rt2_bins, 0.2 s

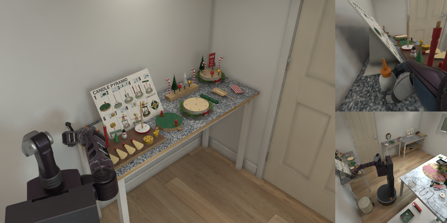R 726 -165 832, 74 -3 -67, -4 -100 0, 31, tips 12 16 104, 19 58 105, 5 59 105, -9 36 47, -18 35 42. Base. Camera -749 -112 1949, 77 -28 -57, -35 -94 -1

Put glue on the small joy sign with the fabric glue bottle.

0 128 128 124 128 128 128 205 129 128 128 128 128 128 128 128 128 128 128 128 128 128 128 128 128 128
